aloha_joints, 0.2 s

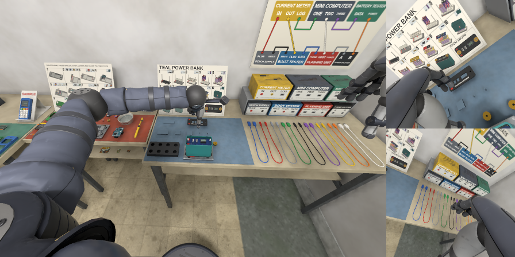R joints 113 52 -69 120 -93 103 -114, 445 -192 440, 0 0 -100, 100 0 0, 96, tips 15 -12 123, 21 106 124, 4 106 125, -13 107 122, -28 104 102. L joints 83 39 -90 98 47 -80 82, 618 180 155, 0 0 -100, -95 -31 0, 65, tips 15 -7 124, 24 -87 125, 6 -87 125, -10 -40 66, -21 -39 59. Torso joints 758. Base. Camera 126 28 618, 66 24 -71, 34 -94 0
[1.444, 0.677, -1.567, 1.703, 0.823, -1.388, 1.428, 0.68, 0.015, -0.007, 0.124, 0.024, -0.087, 0.125, 0.006, -0.087, 0.125, -0.010, -0.040, 0.066, -0.021, -0.039, 0.059, 1.974, 0.916, -1.209, 2.095, -1.616, 1.789, -1.995, 1.00, 0.015, -0.012, 0.123, 0.021, 0.106, 0.124, 0.004, 0.106, 0.125, -0.013, 0.107, 0.122, -0.028, 0.104, 0.102, 0.758, 0.000, 0.000, 0.000]

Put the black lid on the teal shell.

[1.398, 0.627, -1.592, 1.504, 0.798, -1.245, 1.355, 0.69, 0.015, -0.007, 0.124, 0.024, -0.087, 0.125, 0.006, -0.086, 0.125, -0.010, -0.040, 0.066, -0.021, -0.039, 0.059, 1.970, 0.919, -1.210, 2.101, -1.619, 1.786, -1.992, 1.00, 0.015, -0.012, 0.123, 0.021, 0.106, 0.124, 0.004, 0.106, 0.125, -0.013, 0.107, 0.122, -0.028, 0.104, 0.102, 0.760, 0.000, 0.000, 0.000]
